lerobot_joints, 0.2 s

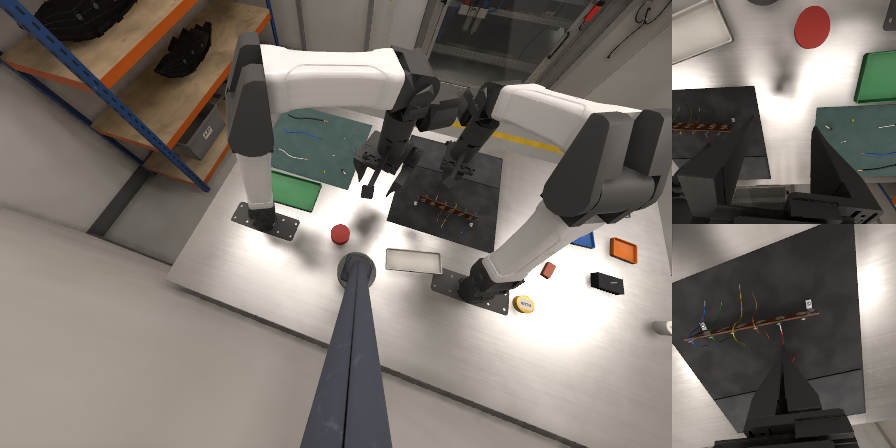R joints 24 17 101 68 87 30, 302 -157 58, -12 0 -99, 9 100 -1, 0. L joints 58 14 85 80 90 43, 196 25 137, 1 -1 -100, 25 97 -1, 75. Camera -107 18 617, 34 12 -93, 33 -94 0
{"right_j1.pos": 24.3, "right_j2.pos": 17.0, "right_j3.pos": 100.6, "right_j4.pos": 68.4, "right_j5.pos": 87.1, "right_j6.pos": 29.5, "right_grip.pos": 0, "left_j1.pos": 58.1, "left_j2.pos": 13.5, "left_j3.pos": 85.3, "left_j4.pos": 80.2, "left_j5.pos": 90.3, "left_j6.pos": 43.3, "left_grip.pos": 100}

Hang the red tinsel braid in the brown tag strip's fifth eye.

{"right_j1.pos": 24.3, "right_j2.pos": 16.8, "right_j3.pos": 100.8, "right_j4.pos": 68.3, "right_j5.pos": 87.1, "right_j6.pos": 29.5, "right_grip.pos": 0, "left_j1.pos": 58.1, "left_j2.pos": 13.5, "left_j3.pos": 85.3, "left_j4.pos": 80.2, "left_j5.pos": 90.3, "left_j6.pos": 43.3, "left_grip.pos": 100}
